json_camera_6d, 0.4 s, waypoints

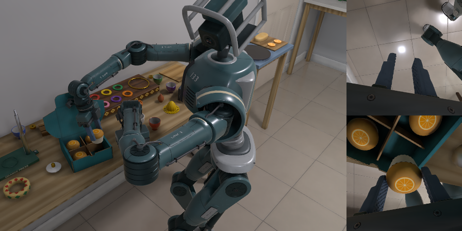R -317 72 1324, 18 82 55, 22 -58 79, 55. L -146 150 1182, -4 81 58, 92 -20 34, 28. Base. Camera 980, 4 -80 -59
{"right": {"position": [-0.317, 0.072, 1.324], "rotation": [-0.959, 0.023, 0.282, 0.218, -0.575, 0.788], "gripper": 0.055}, "left": {"position": [-0.146, 0.150, 1.182], "rotation": [-0.392, -0.545, 0.741, 0.919, -0.200, 0.339], "gripper": 0.028}, "base": [0.000, 0.000, 0.000]}

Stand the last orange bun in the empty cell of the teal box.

{"right": {"position": [-0.323, 0.076, 1.325], "rotation": [-0.963, 0.022, 0.269, 0.207, -0.576, 0.791], "gripper": 0.054}, "left": {"position": [-0.145, 0.150, 1.183], "rotation": [-0.392, -0.545, 0.741, 0.919, -0.201, 0.338], "gripper": 0.028}, "base": [0.000, 0.000, 0.000]}
